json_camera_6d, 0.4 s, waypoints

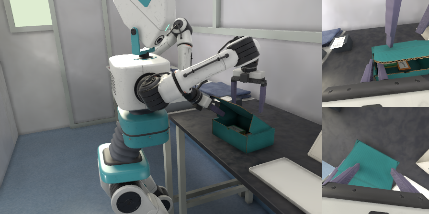R 387 -2 1215, 5 94 33, 72 19 -67, 120. L 290 29 1312, 74 42 52, 44 27 -86, 14. Base. Camera 575, -5 -94 -32
{"right": {"position": [0.387, -0.002, 1.215], "rotation": [0.695, -0.273, 0.665, 0.716, 0.193, -0.670], "gripper": 0.120}, "left": {"position": [0.290, 0.029, 1.312], "rotation": [0.504, -0.864, -0.017, 0.438, 0.273, -0.857], "gripper": 0.014}, "base": [0.000, 0.000, 0.000]}

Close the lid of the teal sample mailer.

{"right": {"position": [0.387, 0.000, 1.216], "rotation": [0.695, -0.271, 0.666, 0.717, 0.191, -0.671], "gripper": 0.120}, "left": {"position": [0.286, 0.030, 1.311], "rotation": [0.538, -0.843, 0.013, 0.441, 0.268, -0.856], "gripper": 0.018}, "base": [0.000, 0.000, 0.000]}
